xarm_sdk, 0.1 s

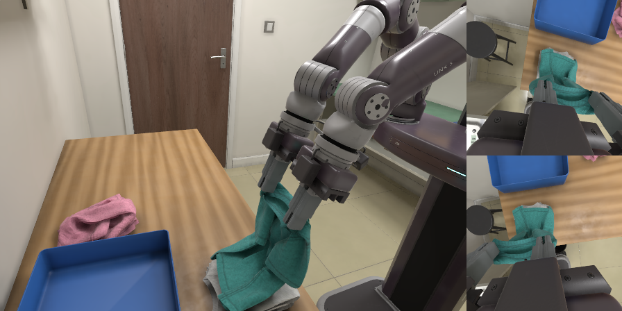R 610 -26 1011, 35 1 -94, -2 -100 -2, 5. L 617 89 1010, 35 -3 -94, -2 -100 2, 4. Base. Camera 876 396 1326, -36 -82 -45, -93 38 5
right.set_servo_cartesian([610.0, -25.9, 1011.3, -179.0, -20.3, -1.2])
right.set_gripper_position(41)
left.set_servo_cartesian([617.4, 88.6, 1010.4, 178.7, -20.6, -0.9])
left.set_gripper_position(32)
base.move(0.0, 0.0, 0.0)

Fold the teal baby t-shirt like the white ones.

right.set_servo_cartesian([603.1, -26.7, 1029.4, -179.2, -20.0, -1.1])
right.set_gripper_position(56)
left.set_servo_cartesian([610.5, 89.7, 1029.5, 178.9, -20.5, -1.0])
left.set_gripper_position(46)
base.move(0.0, -0.1, 0.0)
